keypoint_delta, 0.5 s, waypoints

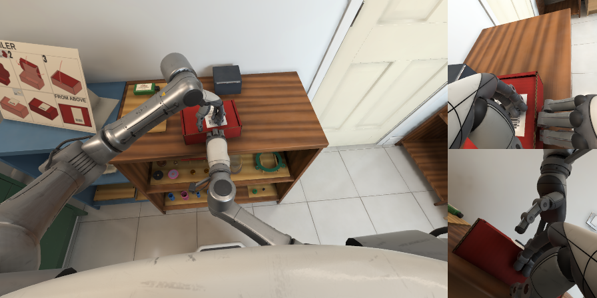R -39 606 409, -5 71 71, -5 -71 71, 18, tips 16 33 134, 25 68 135, 6 67 135, -11 69 131. L -49 549 447, -10 96 -24, -72 -24 -65, 59, tips 12 -13 134, 25 -89 136, 6 -87 135, -11 -89 131. Base. Camera 636, 0 85 53, 100 0 0

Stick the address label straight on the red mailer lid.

R541478485501520481498482519t498487500i500513500m500514500r500514500 L484465488495496493502501498t500500500i500499500m500498501r500501500 B500500500
